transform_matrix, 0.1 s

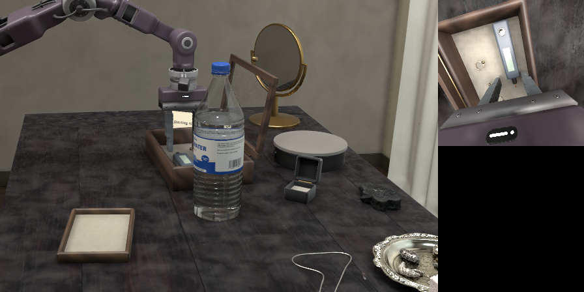R 635 -94 57, 0 0 -100, -100 -5 0, 53. Camera 327 -1573 563, 25 92 -32, 97 -25 3
matrix: 0.048 -0.999 -0.002 0.635 -0.999 -0.048 -0.001 -0.094 0.001 0.002 -1.000 0.057; gripper: 0.053

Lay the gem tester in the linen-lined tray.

matrix: 0.047 -0.999 -0.001 0.635 -0.999 -0.047 0.000 -0.094 0.000 0.001 -1.000 0.058
